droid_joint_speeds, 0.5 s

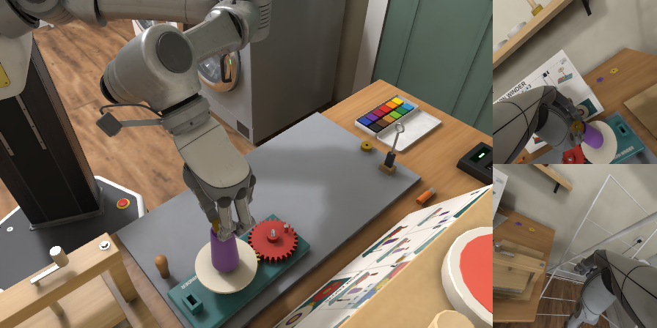R joints 100 43 -64 103 -108 94 -100, 562 8 291, 0 0 -100, 100 0 0, 104, tips 9 -10 133, 25 112 135, 7 113 135, -11 113 131. L joints 40 80 -31 121 53 -88 74, 610 451 184, 0 1 -100, -88 -47 0, 15, tips 16 -36 134, 27 -67 136, 6 -67 134, -11 -44 62. Torso joints 592. Camera 961 406 651, -68 17 -71, 27 96 -3

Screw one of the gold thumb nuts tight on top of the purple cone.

[0.00, 0.01, 0.00, 0.00, 0.00, 0.00, 0.00, 0.00, 0.000, 0.000, 0.000, 0.000, 0.000, 0.000, 0.000, 0.000, 0.000, 0.000, 0.000, 0.000, -0.15, 0.14, 0.13, -0.05, 0.28, 0.50, -0.71, 1.00, 0.002, -0.012, -0.006, -0.002, 0.006, -0.004, -0.001, 0.007, -0.004, 0.000, -0.004, -0.002, 0.000]
